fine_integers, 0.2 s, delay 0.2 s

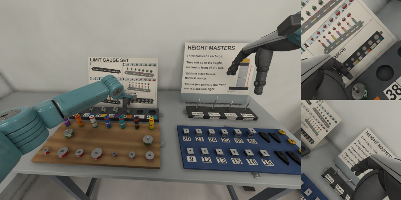R 480 -291 303, 0 0 -100, 100 0 0, 96, tips 15 -12 123, 21 106 124, 4 106 125. L 694 101 34, 0 0 -100, -100 10 0, 38, tips 15 -10 125, 16 -83 125, 6 -43 74. Base. Camera 175 -4 462, 81 -4 -59, -5 -100 0
48038,-29142,30297,22207,22212,48,9600,1502,-1201,12308,2121,10562,12425,404,10632,12533,69434,10076,3444,21089,-23261,38,3769,1507,-1034,12458,1550,-8259,12545,638,-4348,7412,0,0,0

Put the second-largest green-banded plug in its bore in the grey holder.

48028,-29131,30307,22206,22209,47,9600,1500,-1198,12308,2123,10560,12426,403,10630,12534,66322,15195,8022,21632,-22779,70,3809,1518,-971,12451,1519,-8296,12570,641,-4351,7350,-21,10,1
